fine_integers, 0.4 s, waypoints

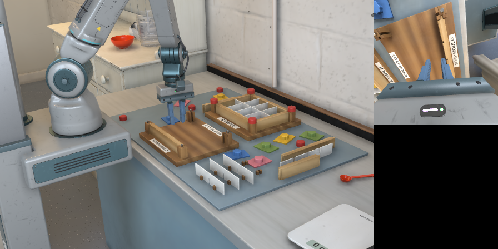R 388 -4 110, 0 0 -100, -98 21 0, 24. Base. Camera -343 -1344 742, 46 80 -39, 86 -52 -5
38804,-425,10956,-19787,24363,-44,2438,0,0,0

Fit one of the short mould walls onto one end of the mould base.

48741,6555,11297,-13251,28434,59,2437,-3,0,-3
